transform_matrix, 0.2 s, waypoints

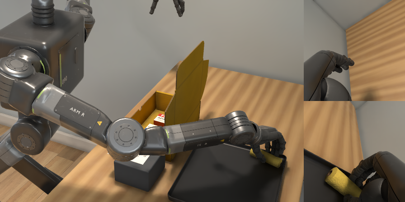R 725 -22 30, 34 8 -94, 48 84 24, 22, tips 15 29 124, 21 66 126, 4 66 125, -13 61 122, -28 63 110. L 316 465 302, 0 0 -100, -100 0 0, 96, tips 15 12 123, 21 -106 124, 4 -106 125, -13 -107 122, -28 -104 102. Base. Camera 563 -978 753, -18 84 -51, 98 21 1
right matrix: -0.811 0.477 0.339 0.725 0.530 0.844 0.079 -0.022 -0.248 0.243 -0.938 0.030; gripper: 0.022; thumb: 0.015 0.029 0.124; index: 0.021 0.066 0.126; middle: 0.004 0.066 0.125; ring: -0.013 0.061 0.122; little: -0.028 0.063 0.110
left matrix: 0.001 -1.000 0.002 0.316 -1.000 -0.001 -0.003 0.465 0.003 -0.002 -1.000 0.302; gripper: 0.096; thumb: 0.015 0.012 0.123; index: 0.021 -0.106 0.124; middle: 0.004 -0.106 0.125; ring: -0.013 -0.107 0.122; little: -0.028 -0.104 0.102
base: 0.000 0.000 0.000

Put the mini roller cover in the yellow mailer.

right matrix: -0.811 0.478 0.337 0.725 0.530 0.844 0.080 -0.022 -0.247 0.243 -0.938 0.033; gripper: 0.008; thumb: 0.016 0.041 0.121; index: 0.020 0.058 0.124; middle: 0.005 0.062 0.124; ring: -0.013 0.061 0.121
